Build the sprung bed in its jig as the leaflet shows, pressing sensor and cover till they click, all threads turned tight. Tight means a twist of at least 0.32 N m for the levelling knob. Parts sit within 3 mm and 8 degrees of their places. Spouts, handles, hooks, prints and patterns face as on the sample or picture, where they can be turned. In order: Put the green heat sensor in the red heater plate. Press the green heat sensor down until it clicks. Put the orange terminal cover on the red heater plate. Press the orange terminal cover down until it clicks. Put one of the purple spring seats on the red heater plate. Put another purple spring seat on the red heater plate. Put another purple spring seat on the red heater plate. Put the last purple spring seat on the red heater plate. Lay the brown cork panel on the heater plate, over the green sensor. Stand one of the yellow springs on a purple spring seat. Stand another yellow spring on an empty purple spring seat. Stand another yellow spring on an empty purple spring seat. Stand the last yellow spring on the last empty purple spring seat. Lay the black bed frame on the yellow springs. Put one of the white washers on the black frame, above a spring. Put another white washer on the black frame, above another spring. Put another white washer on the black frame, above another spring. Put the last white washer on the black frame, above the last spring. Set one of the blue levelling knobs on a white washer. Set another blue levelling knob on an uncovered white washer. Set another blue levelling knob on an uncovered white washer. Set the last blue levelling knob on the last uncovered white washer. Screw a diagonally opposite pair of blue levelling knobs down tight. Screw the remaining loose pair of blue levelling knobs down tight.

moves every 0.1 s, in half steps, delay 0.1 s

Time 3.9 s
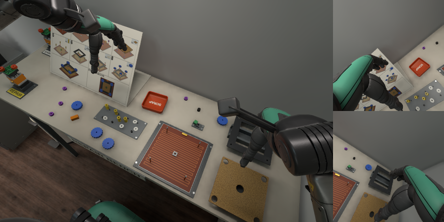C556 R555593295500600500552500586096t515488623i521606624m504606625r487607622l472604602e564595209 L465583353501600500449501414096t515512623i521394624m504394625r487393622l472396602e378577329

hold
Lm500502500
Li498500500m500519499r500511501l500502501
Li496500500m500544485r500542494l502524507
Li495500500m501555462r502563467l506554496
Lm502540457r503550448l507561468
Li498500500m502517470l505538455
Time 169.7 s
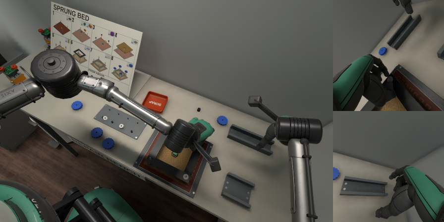C556 R588626315500600501578500563058t515497624i515597625m506544574r490540566l478539560e543587217 L537642316504600503428505431007t518469606i518439608m506455564r490459558l478459552e440582332

Lt499504500m500500506r500501504l500501503
Lm500500506r500501504l501502503
Lm500500505r500500504l501501504
L500496500r500500502l501501504
L499482501r500500502l500500502
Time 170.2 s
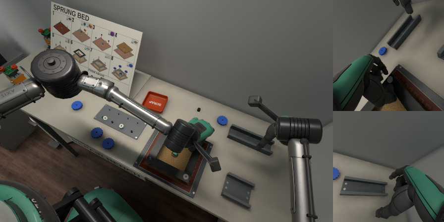C556 R588626315500600501578500563058t515497624i515597625m506544574r490540566l478539560e543587217 L537642316504600503428505431015t517474606i517433608m506456573r490460564l479461558e440582332

L493468504500502500500l500500501
L466468510500512500500
L434476517499524501500
L410486523499532501500
L399496526499534501500e397488565
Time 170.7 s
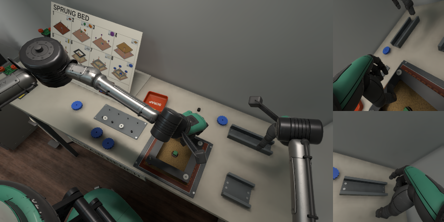C556 R588626315500600501578500563058t515497624i515597625m506544574r490540566l478539560e543587217 L528636319504600503420505440015t517474606i517433608m506456574r490460566l479461559e432579338

L396500526497536503500e387490558
L397500524498536504500e384496548
L397500524498536504500e380502538
L397500527500536503500e377500526
L396500526498536504500
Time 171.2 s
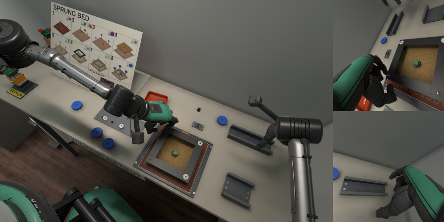C556 R588626315500600501578500563058t515497624i515597625m506544574r490540566l478539560e543587217 L501636326503600502405503468015t517474606i517433608m506456574r490460566l479461559e403578353

L396500526497538503500
L397502524497538503500
L400506524500536503500
L411514522500530503500
L429526517499526501500
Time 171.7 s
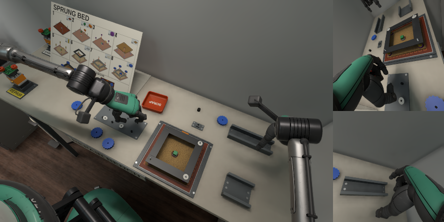C556 R588626315500600501578500563058t515497624i515597625m506544574r490540566l478539560e543587217 L475637332502600501400502500015t517474606i517433608m506456574r490460566l479461559e371580354

L456534511499516501500
R500500500 L479532506500508503500e486506494
L494520503e500498500
hold
hold
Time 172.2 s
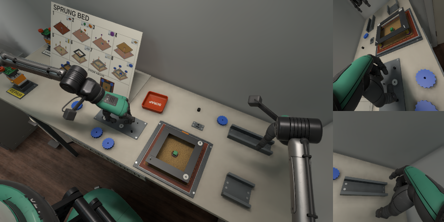C556 R588626315500600501578500563058t515497624i515597625m506544574r490540566l478539560e543587217 L466643335501600501401501511015t517474606i517433608m506456574r490460566l479461559e360583351

hold
hold
hold
L500508500
L497518500499500499500
L497526500
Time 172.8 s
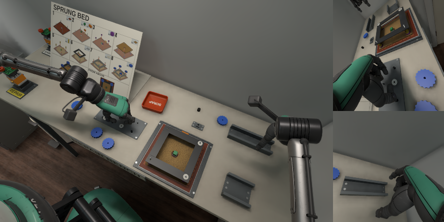C556 R588625315500600501578500563058t515497624i515597625m506544574r490540566l478539560e543587217 L466644335501600501401500510015t517474606i517433608m506456574r490460566l479461559e360583351

L499528501
L500524500
L500516500
hold
hold
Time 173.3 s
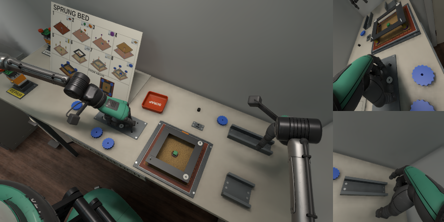C556 R588626315500600501578500563058t515497624i515597625m506544574r490540566l478539560e543587217 L466650335501600500401501510015t517474606i517433608m506456574r490460566l479461559e360585351

Lt500497500i500503500
L499500499t501495500i501505500
Li501505500
Li500505500
Lt500498500i500505500
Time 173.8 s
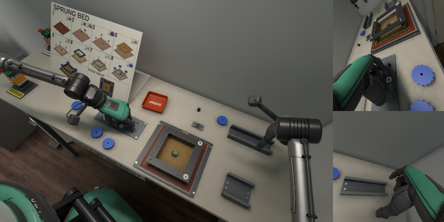C556 R588626315500600501578500563058t515497624i515597625m506544574r490540566l478539560e543587217 L466650335501600500401501510009t518470606i518437608m506456574r490460566l479461559e360585351

Lt500498500i501505500
Lt500497500i501506500
Lt500497500i500500499
Lt500501500i500502499
Lt500498498i500504497m500500499r500500499l500500499
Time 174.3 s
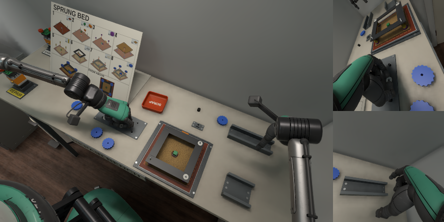C556 R588626315500600501578500563058t515497624i515597625m506544574r490540566l478539560e543587217 L466650335501600500401501510004t518467607i518442609m506456574r490460566l479461559e360585351

Lt500497498i501506498m500500497r500500497l501500497
hold
Lm500500497r500500497l501500497
Lm500500497r500500497l500500498
Lm500500497l500500498
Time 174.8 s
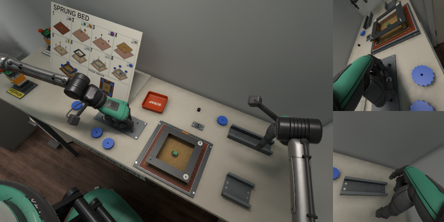C556 R588626315500600501578500563058t515497624i515597625m506544574r490540566l478539560e543587217 L466650335501600500401501510003t518467606i518442609m506456571r491460563l479461556e360585351

L499498501m500500497r500500497l500499498
L500480500
L503460497m500500497r499499498l500499499
L515440481
L533430462497500500500
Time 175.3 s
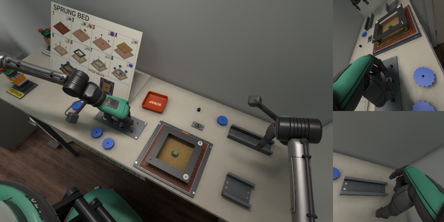C556 R588626315500600501578500563058t515497624i515597625m506544574r490540566l478539560e543587217 L466646335501600500401501510003t517467607i519442609m507456566r490460559l479460553e360584351

L553450440496500501500r500499499l500499499e569470518
L569478422496500501500
L577494415497500500500
L577498415496500498500
L571502418494500500500e605490501
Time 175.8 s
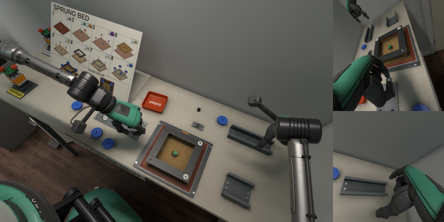C556 R588626315500600501578500563058t515497624i515597625m506544574r490540566l478539560e543587217 L481636318500600497401501510003t517467607i519442609m507456565r490459558l478459552e379579355

L565504426
L547510445499500499500
L528516466497500497500
L512512486
L503504497
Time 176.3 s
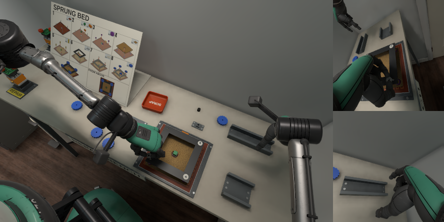C556 R588626315500600501578500563058t515497624i515597625m506544574r490540566l478539560e543587217 L495638301500600494401501510003t517467607i519442609m507456565r490459558l478459552e401578354

L500500500500500500500
hold
hold
hold
L499500501494500503500
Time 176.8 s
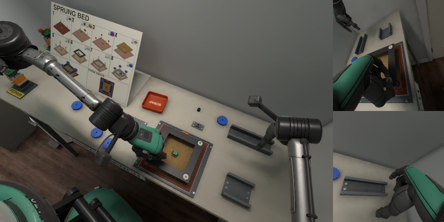C556 R588626315500600501578500563058t515497624i515597625m506544574r490540566l478539560e543587217 L496639301501600494401501510003t517467607i519442609m507456565r490459558l478459552e402579353

L499502501490500504500
L500506503490500504500
L501508501493500504500
L500508500
L499508499
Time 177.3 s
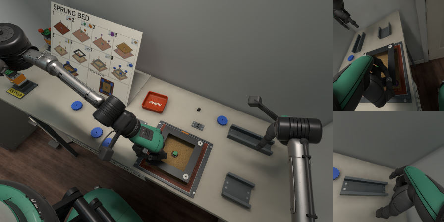C556 R588626315500600501578500563058t515497624i515597625m506544574r490540566l478539560e543587217 L496640301498599487401499510003t517467607i519442609m507456565r490459558l478459552e401581354

L500500500
hold
L500494500
hold
hold
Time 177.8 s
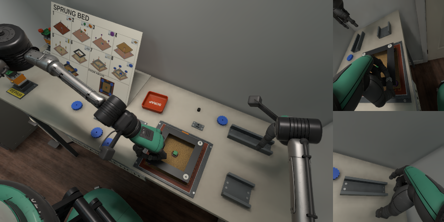C556 R588626315500600501578500563058t515497624i515597625m506544574r490540566l478539560e543587217 L496640301497599487401499510003t517467607i519442609m507456565r490459558l478459552e401581354

hold
L499496499
L499492499497500500500
L499492499
hold
hold
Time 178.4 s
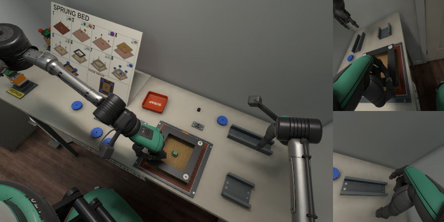C556 R588626315500600501578500563058t515497624i515597625m506544574r490540566l478539560e543587217 L496639301497599486401499510003t517467607i519442609m507456565r490459558l478459552e401581354

hold
L500502500
L503506500501500504500
L503508500
L501510501
L500512500
L500498500
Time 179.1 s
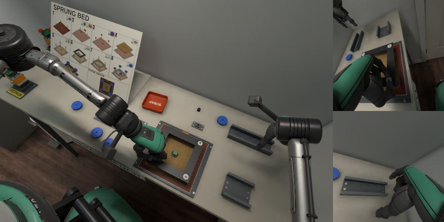C556 R588626315500600501578500563058t515497624i515597625m506544574r490540566l478539560e543587217 L496641301495599486401497511003t517467607i519442609m507456565r490459558l478459552e402581354

hold
hold
Lt501497497r500499499
hold
hold
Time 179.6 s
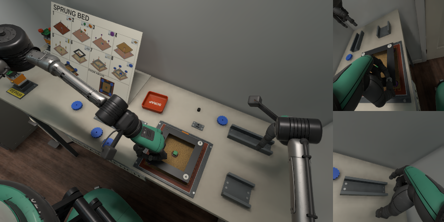C556 R588626315500600501578500563058t515497624i515597625m506544574r490540566l478539560e543587217 L496640301495599486401497510003t518467607i519442609m507456565r490458557l478459552e402581353

L500494500
L499490501500500503500
L497492500
L499496499
hold
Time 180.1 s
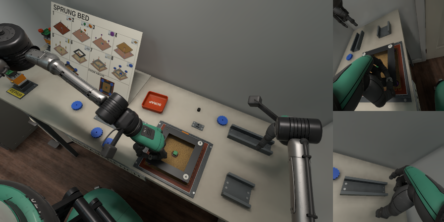C556 R588626315500600501578500563058t515497624i515597625m506544574r490540566l478539560e543587217 L496639301494599486401496510003t518467607i519442609m507456565r490458557l478459552e402580353

hold
L500500500
L500504500
L501510501
L500512500499500499500
L500510500
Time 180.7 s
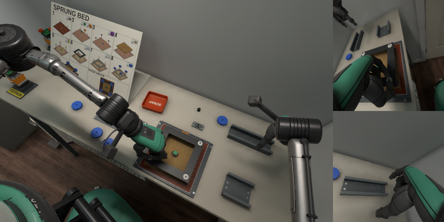C556 R588626315500600501578500563058t515497624i515597625m506544574r490540566l478539560e543587217 L496640301494599486401496510003t518467607i519442609m507456565r490458557l478459552e402581353

L500498500500500500500
hold
hold
L500500500
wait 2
L499496499500500497500
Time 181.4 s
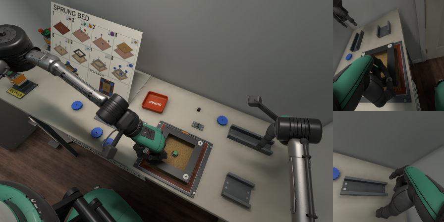C556 R588626315500600501578500563058t515497624i515597625m506544574r490540566l478539560e543587217 L496640301495599486401496510003t518467607i519442609m507456565r490458557l478459552e402581353

L499492499502500496500
hold
hold
hold
L500502500
L499506501
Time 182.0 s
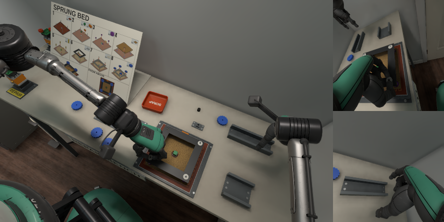C556 R588626315500600501578500563058t515497624i515597625m506544574r490540566l478539560e543587217 L496639301496599487401498510003t518467607i519442609m507456565r490458557l478459552e401581354

L499510501500500497500
L500510500
L500500500500500500500
L500496500
hold
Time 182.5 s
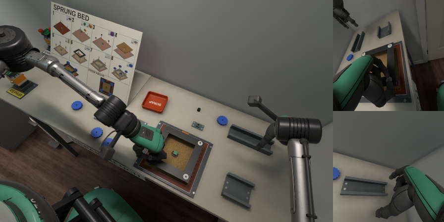C556 R588626315500600501578500563058t515497624i515597625m506544574r490540566l478539560e543587217 L496640301497599487401499510003t518467607i519442609m507456565r490458557l478459552e401582354

hold
hold
hold
L499496499497500497500
L499492499496500493500
hold
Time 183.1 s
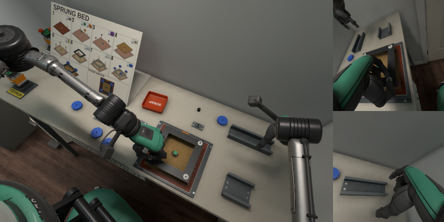C556 R588626315500600501578500563058t515497624i515597625m506544574r490540566l478539560e543587217 L496640301499599486401500510003t518467607i519442609m507456565r490458557l478459552e400582354

L499496499
hold
hold
hold
L501502501500500503500
L501504501501500507500
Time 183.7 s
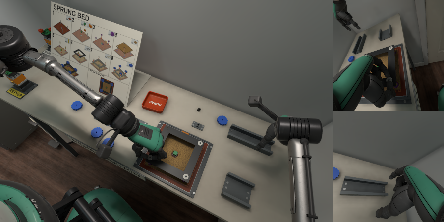C556 R588626315500600501578500563058t515497624i515597625m506544574r490540566l478539560e543587217 L496639301500599485401502510003t518467607i519442609m507456565r490458557l478459552e399582354

L501506501
L500508500
L499510499
L500500500
L500498500
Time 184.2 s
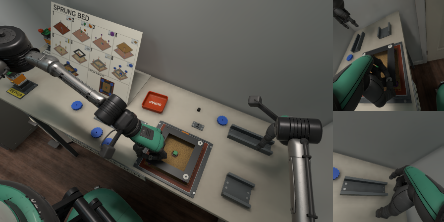C556 R588625315500600501578500563058t515497624i515597625m506544574r490540566l478539560e543587217 L496640301498599486401499510003t518467607i519442609m507456565r490458557l478459552e401582354

hold
hold
hold
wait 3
L499502499
L499506499
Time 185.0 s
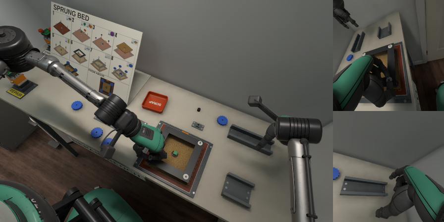C556 R588626315500600501578500563058t515497624i515597625m506544574r490540566l478539560e543587217 L496640301497599485401499510003t518467607i519442609m507456565r490458557l478459552e401582354

L499508499
L500508500
L500508500
hold
hold
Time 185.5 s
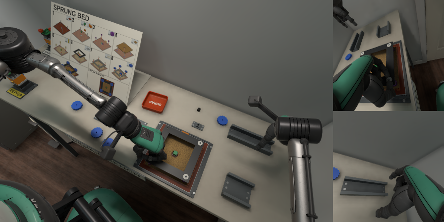C556 R588626315500600501578500563058t515497624i515597625m506544574r490540566l478539560e543587217 L496642301497599485401499510003t518467607i519442609m507456565r490458557l478459552e401583354

L500500500
hold
Lt500497498
Lt500499499i500502499
Lt500501500i500499500
hold
Lt500502500i500498500
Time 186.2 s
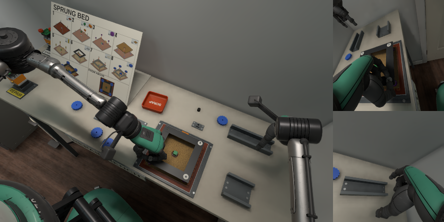C556 R588626315500600501578500563058t515497624i515597625m506544574r490540566l478539560e543587217 L496643301497599485401499510004t518468607i518442609m507456565r490458557l478459552e401583354

Lt500503500i500497500
Lt500504500i499495500
Lt500506501i499491500m500501504r500501504l500501502
Lt499503500m500500506l501503503
Li499494499m500500506l501503504
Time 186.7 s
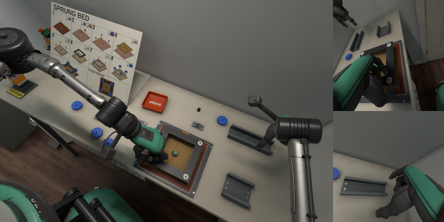C556 R588626315500600501578500563058t515497624i515597625m506544574r490540566l478539560e543587217 L496643301497599485401499510013t518474607i518434608m507457567r490459559l478459553e401583354

Rt500501500i500498500 Lm500500505r500502504l501502503
R486502502t500506500i500493499 L497488503i500500499l500500502
R464504506t501509497i500488491 L494474505i500502500m500500502r500501503l500500502
R437508512500498500500t500511490i500487485 L472470523r500500502
R413510518500496500500t500512484i501489484 L447478546503502500500
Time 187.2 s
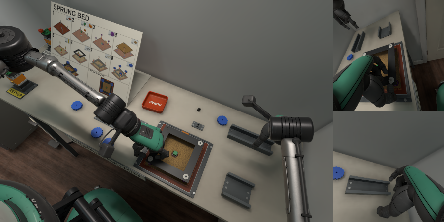C556 R583626316500600501578500563045t515505623i515585620m506544574r490540566l478539560e543587217 L495639302497599485401499511015t517474607i517432607m507457573r490461564l479462558e400582354

R397512522500496500500t500509486i501490491 L428484564504502499500m500500501r500499501l500499501
R389512521500496500500t501511491i501490497 L421486571504502499500r500499501e395494499
R386516521500496500500t502511496i501495499e498500515 L419486572504504502500l500499501e394494492
R387516523499496501500t502510499i501495500e498500524 L421484571504504502500e397500483
R387514523499494501500t500502499i501497499e496502531 L421484571504502499500e398504475
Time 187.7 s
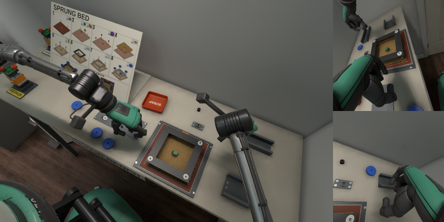C556 R555630321500600501575499566020t517522607i517571607m506544574r490540566l478539560e543589217 L476635319498599489401499513014t517474607i517432607m507457574r490460566l478461559e375581355

R387516523t499495500i500499500e494508538 L421486573504502499500
R387514523500496500500t500499500i500499500e491506544 L421484573504504502500
R385516522500496500500t501503500e488508549 L419484572504504502500
R387516523500496500500e484508556 L421484571506502500500
R387516523499496501500t500507498i501493498m500500499r500500499l501500499e481510562 L421486571504502499500
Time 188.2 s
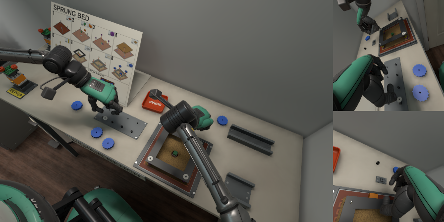C556 R525634327500600501573499569016t517524606i517568607m506543574r490540566l478539560e541590228 L455631339499600494401500515014t517474607i517432607m507457574r490459566l478461559e350583346

R387516523499496501500t500499500i500499500m500500499l501500500e475508567 L421486573503504500500
R387516523500496500500t500499501i500501501m500500501r500500501 L421486573504504502500
R387514523500494500500t500499501m500500501r500500501 L422484572506502500500
R386516521 L421486571506502500500
R386516521501496501500e452506572 L424486568504502499500
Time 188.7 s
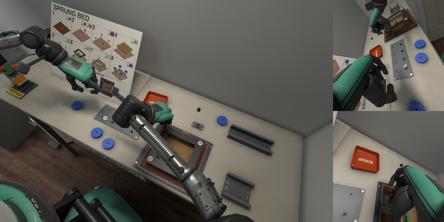C556 R495639333500600500570500572014t517526607i518567608m506543574r490540566l479539560e534593246 L434627358500600498401500517014t517474607i517432607m507457574r490459566l478461559e335585335

R387516523501496501500 L430488565503502500500
R387514523500496500500 L444488552503502500500
R387516523500496500500 L460492537503502500500
R393514520500496500500 L479496519
R402514517500496500500e432506550 L493498507
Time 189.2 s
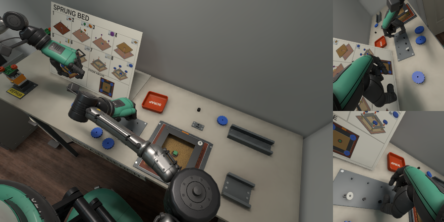C556 R465643339500600500567500574014t517527607i518567608m506543574r490540566l479539560e518596265 L419625372501600501402501519014t517474607i517432607m507457574r490459566l478461559e330586329

R419510515501496501500e440502539
R440506512
R464504506
hold
R500500500
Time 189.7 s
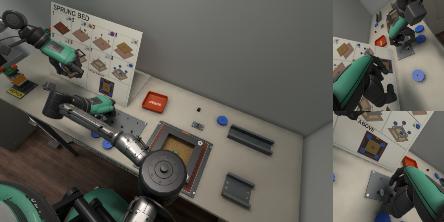C556 R448645342500600501566500575014t517527607i518567608m506543574r490540566l479539560e504597274 L418625373501600501402501519014t517474607i517432607m507457574r490459566l478461559e330586329

hold
hold
hold
R497508500500498500500
R496518501
R497526500
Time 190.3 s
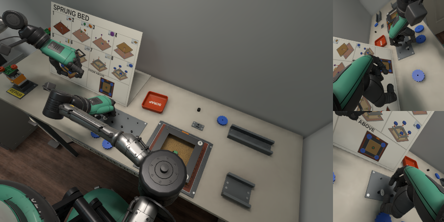C556 R448646342500600501565500576014t517527607i518567608m506543574r490540566l479539560e504598274 L418625373501600501402501519014t517474607i517432607m507457574r490459566l478461559e330586329

R499528501
R500524500
R500516500
hold
hold
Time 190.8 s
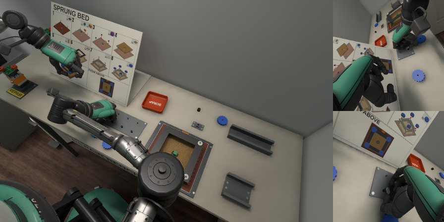C556 R448652343500600501565500576014t517527607i518567608m506543574r490540566l479539560e503601274 L418625373501600501402501519014t517474607i517432607m507457574r490459566l478461559e330586329

R499500499t500503500i500497500
Rt500505500i500495500
Ri500495500
Ri500495500
Ri501495500
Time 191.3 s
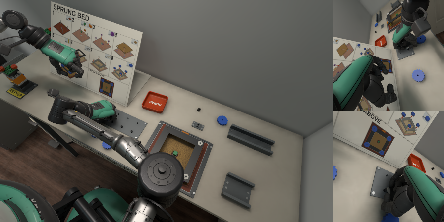C556 R448653343499600501565500576008t517531607i518563608m506543574r490540566l479539560e503601274 L418625373501600501402501519014t517474607i517432607m507457574r490459566l478461559e330586329

Rt500501500i501495500
Rt500503500i501495500
Rt500500499i500499499r500500499
Rt500503498i500497498m500500497r500500497l500500498
R504500499i500497499l500500497
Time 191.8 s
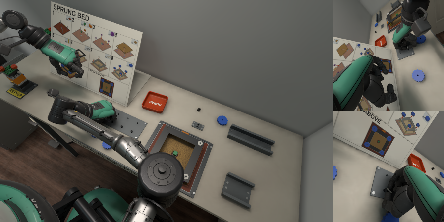C556 R448653343499600501565500576002t517533606i519557608m506543574r490540566l479539560e503601274 L418625372501600501402501519014t517474607i517432607m507457574r490459566l478461559e330586329

R507500499m500500497r500500497
R509500497t500500501i500500501m500500503r500500502l500500502
R509498497t500497502i499506501m500500502r500500502l500500502
Rt500492501i498512500m500500502
Rt500491501i498512500m500500501r500500501l500500501
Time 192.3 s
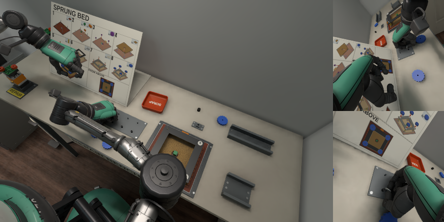C556 R449653342499600501565500576000t517535606i519556607m506543573r490540565l479539559e504601273 L418625372501600501402501519014t517474607i517432607m507457574r490459566l478461559e330586329

R500500500t500494501
Rt500498500i500502500
hold
hold
hold
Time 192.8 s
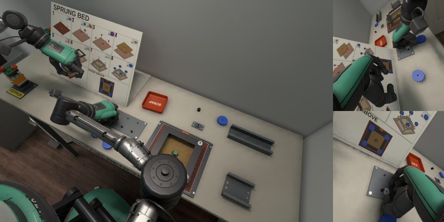C556 R450653342499600501565500576014t517527607i517568607m506543574r490540566l479539560e505601273 L418625373501600501402501519014t517474607i517432607m507457574r490459566l478461559e330586329

hold
R496488498499500499500
R493480498
R494490500
R497504500
R499514499
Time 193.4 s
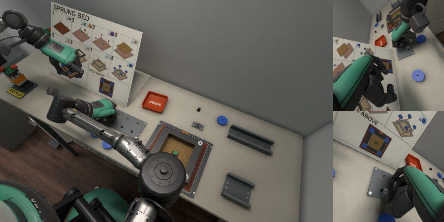C556 R449650342500600500565500576014t517527606i517567607m506543574r490540566l479539560e504600274 L418625373501600501402501519014t517474607i517432607m507457574r490459566l478461559e330586329

R500514500e500500500
R500510500
hold
hold
Rt500505500i500496501
